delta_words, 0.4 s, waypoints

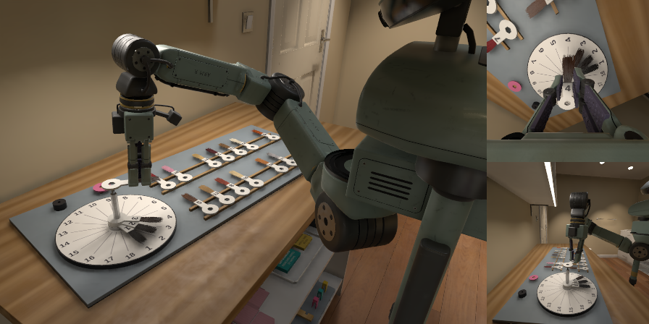R -207 376 669, -7 100 -2, 33 0 -94, 18. Base. Camera 518, 1 45 89, 100 -3 0

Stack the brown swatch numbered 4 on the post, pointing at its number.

R down 19 tipaway 0 close 6 B500500500
